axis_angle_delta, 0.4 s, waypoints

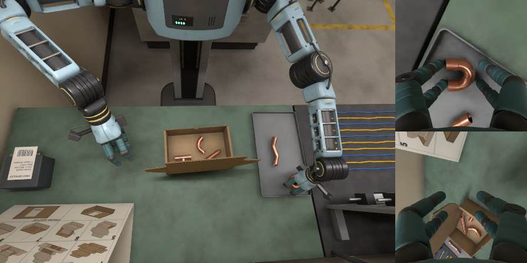R 536 -232 197, 51 21 -84, -78 -32 -55, 46, tips 19 -31 131, 19 32 131, -19 31 131, -19 -31 131. L 637 390 21, 13 4 -99, 52 -86 3, 52, tips 19 34 131, 19 -34 131, -19 -30 130, -19 34 131. Base. Camera 667 -48 795, -31 7 -95, 4 100 6

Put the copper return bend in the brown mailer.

right position: 0.1 0.2 0.0; gripper: 4.7; thumb: 0.0 0.0 0.0; index: 0.0 0.0 0.0; middle: 0.0 0.0 0.0; ring: 0.0 0.0 0.0
left position: 0.0 0.1 0.3; rotation: -0.82 -0.58 0.05 0.4; gripper: 3.1; thumb: 0.0 -1.3 -0.3; index: 0.0 1.7 -0.3; middle: 0.0 1.5 -0.3; ring: 0.0 -1.7 -0.3
base: 0.0 0.0 0.0
